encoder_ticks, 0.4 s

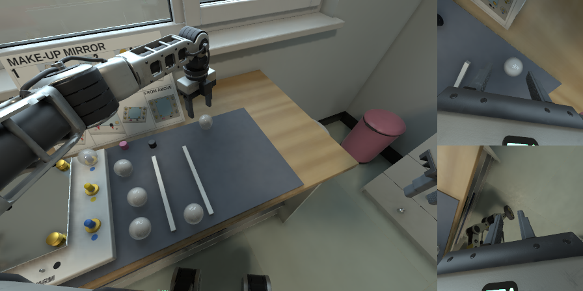R joints 96 94 -103 126 86 -85 49, 300 -385 156, 0 0 -100, -30 -95 0, 30. L joints 75 7 -74 40 -110 87 -98, 592 106 92, -1 0 -100, 78 -63 -1, 68. Torso joints 403. Base. Head 5 52. Camera 115 5 509, 61 5 -79, 8 -100 0
3144,3123,875,3485,3021,1083,2610,30,2897,2126,1202,2501,795,3041,937,68,403,0,0,2048,2099,2639

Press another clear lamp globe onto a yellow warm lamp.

3143,3120,875,3484,3021,1083,2612,30,2896,2131,1202,2509,795,3041,940,68,403,0,0,2026,2099,2639
